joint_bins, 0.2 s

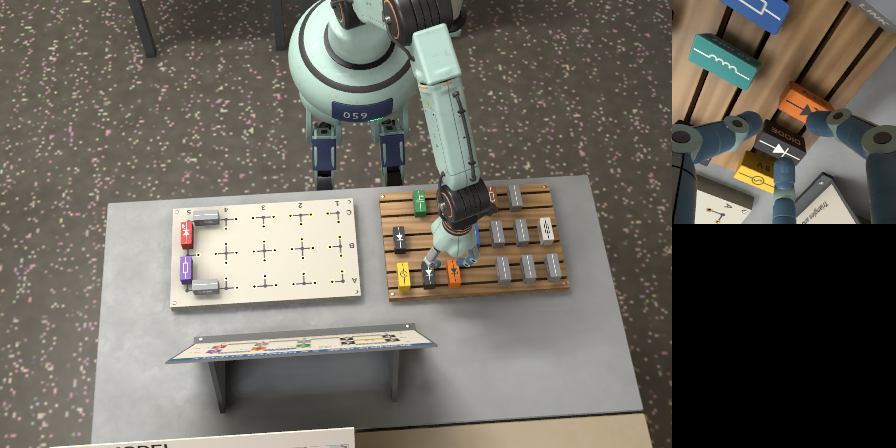R joints -16 35 98 -4 41 18, 480 146 873, -1 -1 -100, 100 1 -1, 39, tips 0 -27 147, 24 14 147, -24 14 146. Torso joints 270. Base. Camera 1230 -128 2478, -46 2 -89, 7 100 -1

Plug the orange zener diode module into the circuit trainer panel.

124 134 123 127 127 133 71 128 128 128 128 128 128 128 128 128 128 128 128 128
